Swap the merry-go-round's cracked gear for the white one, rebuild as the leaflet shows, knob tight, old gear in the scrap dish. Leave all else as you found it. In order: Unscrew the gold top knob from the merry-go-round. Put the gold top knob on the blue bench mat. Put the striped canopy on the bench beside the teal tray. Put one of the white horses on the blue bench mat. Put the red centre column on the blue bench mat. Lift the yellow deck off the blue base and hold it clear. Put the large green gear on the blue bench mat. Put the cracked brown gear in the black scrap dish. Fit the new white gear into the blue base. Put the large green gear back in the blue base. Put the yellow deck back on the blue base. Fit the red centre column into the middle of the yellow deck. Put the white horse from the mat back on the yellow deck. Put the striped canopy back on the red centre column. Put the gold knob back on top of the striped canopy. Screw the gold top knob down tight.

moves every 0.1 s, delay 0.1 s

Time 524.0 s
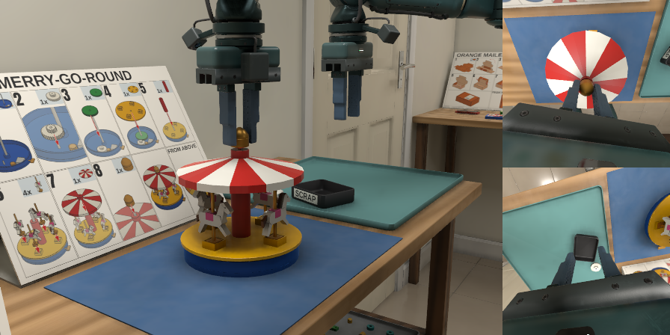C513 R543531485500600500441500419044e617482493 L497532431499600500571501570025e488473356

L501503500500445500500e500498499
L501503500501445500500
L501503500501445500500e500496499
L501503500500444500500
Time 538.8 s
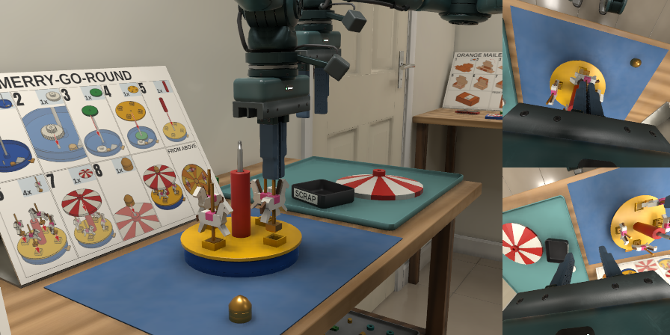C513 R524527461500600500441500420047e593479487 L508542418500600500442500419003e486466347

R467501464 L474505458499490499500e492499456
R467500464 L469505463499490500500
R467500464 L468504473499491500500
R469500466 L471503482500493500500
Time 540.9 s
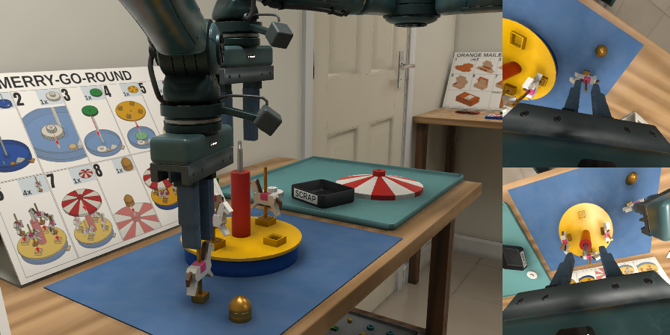C513 R496532431500600500441500419047e564482462 L485555394500600500463500407020e482472323

R500527500 L501481500
R500520500 L502482498500501501500
R500513500 L503488496501503502518
R500507500 L503495494502506505500
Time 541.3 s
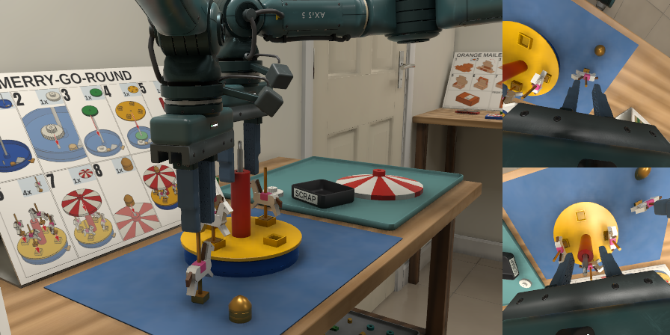C513 R496545431500600500441500419047e564488462 L485549394499600500462500407024e482470321

R500503500500500500460 L504499493504509508500
R500500500500500500460 L506504491505511510500
R500500500500500500460 L507505490506512510500
R500500499500500500462 L507505491505511508500e502497486
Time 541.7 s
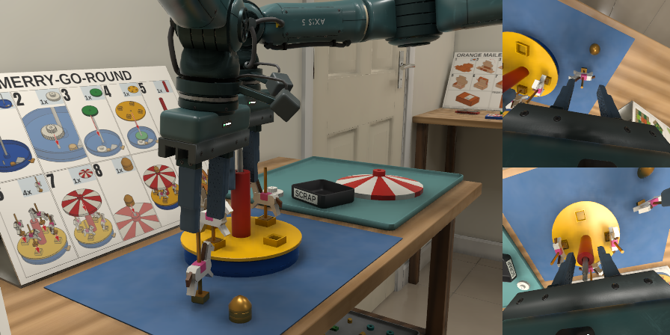C513 R496547431500600500441499419038e564489462 L487548391489599506451500413042e482469316

L505503493504508506500e502497489
L503502496503505505500e501501492
R500498499 L502502497502503503500
R500490499
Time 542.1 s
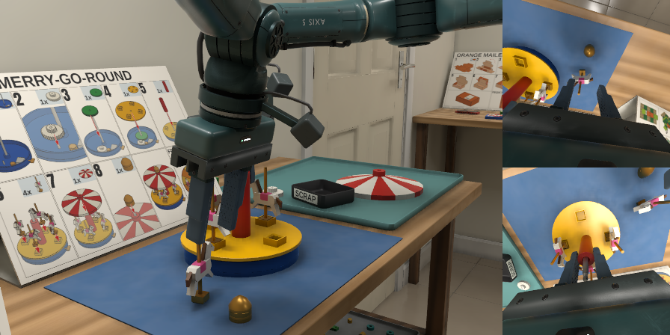C513 R496547431500600500441500419027e564489462 L489550388480597514441500419042e483469311

R500478499
R499465500
R499455500
R500449500
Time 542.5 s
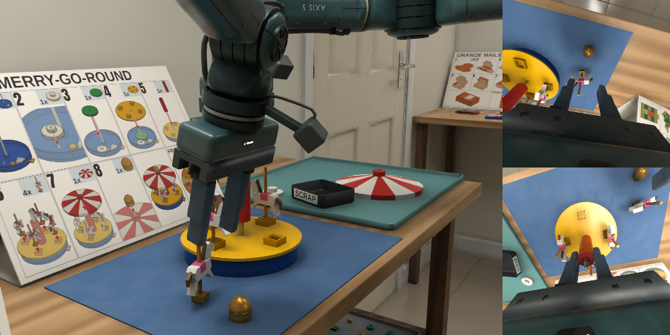C513 R496539431500600500441500419027e564485462 L489550387479597515440500420042e483469310

R500448500500500500500
R500454500
R500461500
R500473500
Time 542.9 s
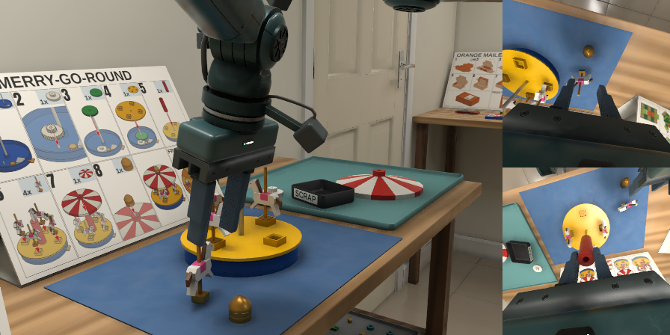C513 R496519431500600500441500419027e564474462 L489550387480597515440500420042e483469311

R500483500
R500491500
hold
hold
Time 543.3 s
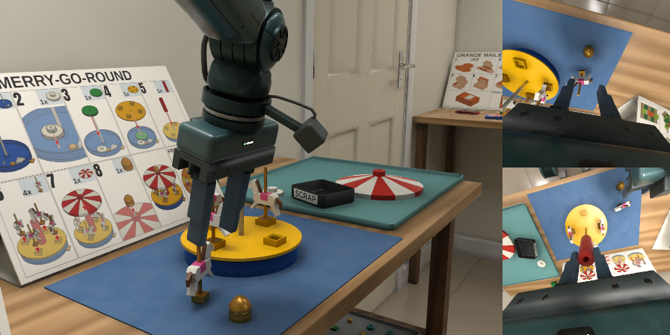C513 R496510431500600500441500419027e563470461 L489550387480597515440500420042e483469311

hold
R500497505 L506500510
R502496512 L513500522
R504506524 L519500535
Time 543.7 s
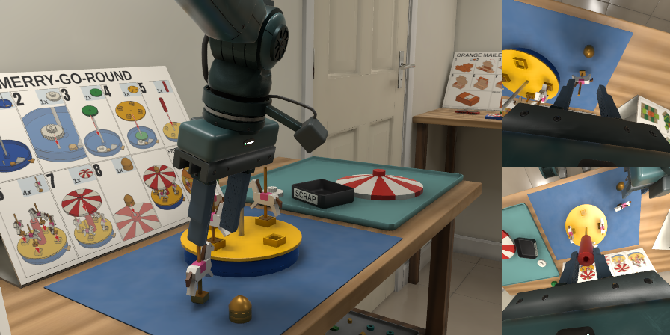C513 R496510431500600500441500419027e563470461 L490550389480597515440500420042e483469312

R506520534 L522500543e500498553
R508528541 L525500546
R509530544 L525500547
R509531545 L523500541
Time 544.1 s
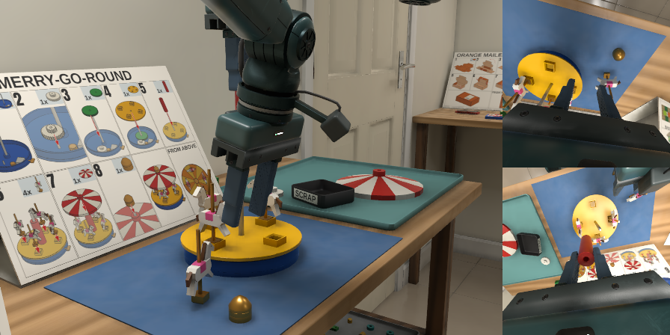C513 R498516444500600500441499419027e568473468 L499550405480597515440500420042e483469332

R508532545 L519500534
R508532545 L513499525501501501500e508500527
R508534543 L509500516e506497517
R507538537 L504500509e504498510
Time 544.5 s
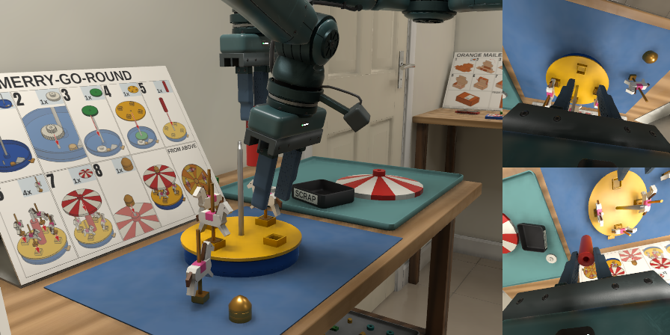C513 R502529463500600500441500419027e576480475 L507550420480597515440500420042e486470348

R505542530 Le501501503
R503541520 L500500501
R502536510
R501527503
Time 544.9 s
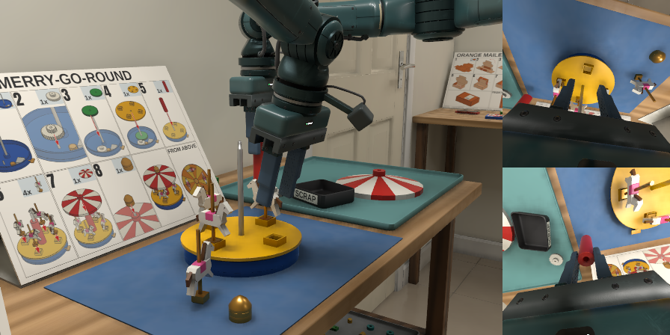C513 R504546476500600500441500419027e579488478 L508550423479597516440500420042e487470351

R500518501
R500509500
hold
hold
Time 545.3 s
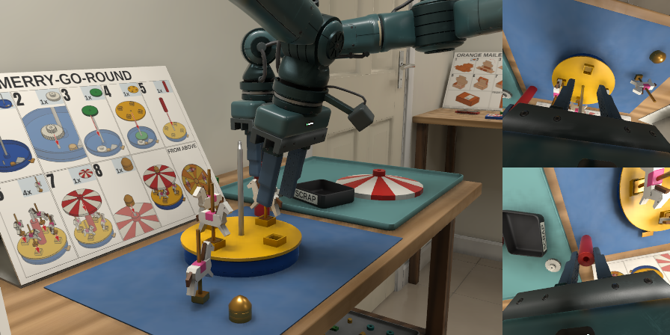C513 R504554477500600500441500419027e579492477 L509550423479597516439500420042e487470351

R500501500500500500519 L500510499
L499520499499500500500
L499527499
R500498500 L500527500
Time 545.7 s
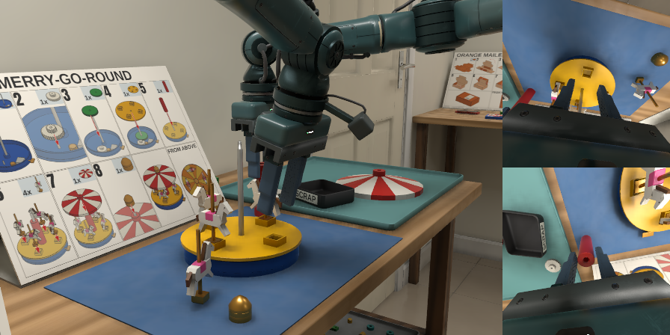C513 R504555477500600500441500419039e579492477 L509554422479597515440500420042e487472352

R500489499 L500522500
R500480499 L500516499
R503480499 L500509500
R506486498501498501538 L500503500501500500460
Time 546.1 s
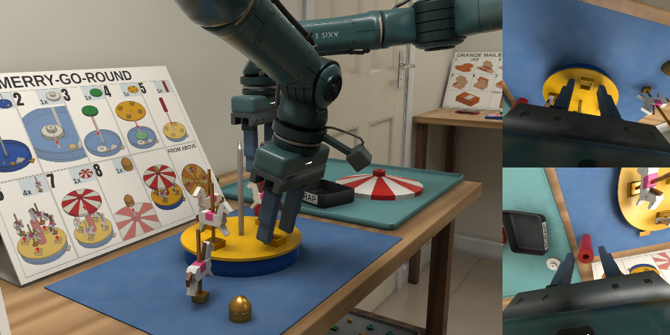C513 R504552477500600500441500419046e579490478 L508563422479597515439499420042e487478353

R507494497503494504500 L500500500500500500460
R506500497504490507500 L500500500500500500463
R508505497505488509500
R511508495505487511500
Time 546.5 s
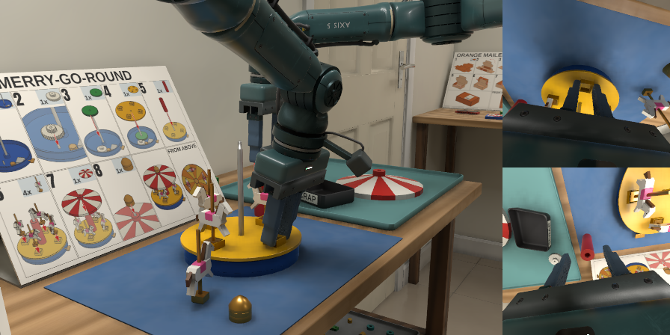C513 R507547476494600504448500415065e585488481 L509564422479597515439500420023e487479353

R512509493505487512500
R512509493505486512500 L500499500
R512508492504486512500 L500493500
R512508492503486511500 L500484500e499488497
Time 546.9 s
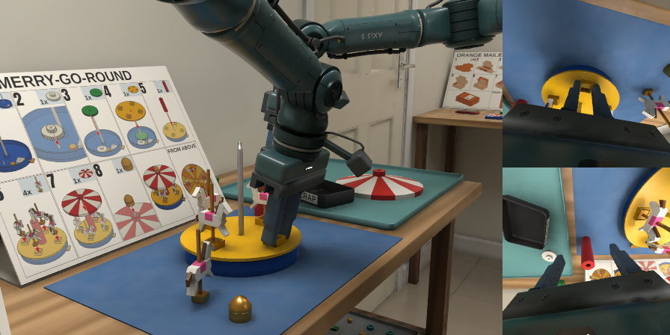C513 R512551473476597509465500406084e597490488 L508564422479597515440500420022e487479353

R513508492503487511500 L500473501e500480497
R513508491502487512500 L500465501
R513508491501486513500 L500459500
R512506491501486513500 L499455501
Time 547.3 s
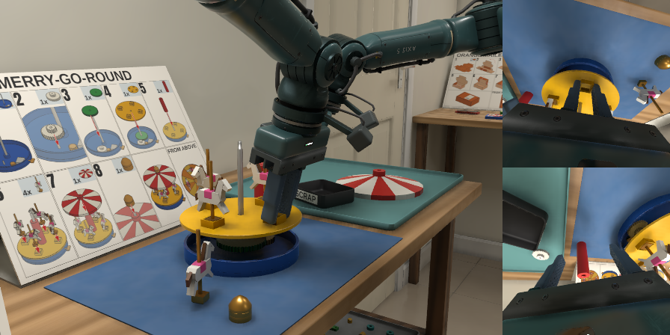C513 R517554470459591507485500401084e609493491 L509555422480597515440500420022e487472352

R512506491500487512500 L500456500
R511506491500488511500 L500458501e503477494
R510506492499490509500 L499464501e503479494
R508505494499492508500 L499470501e503484496
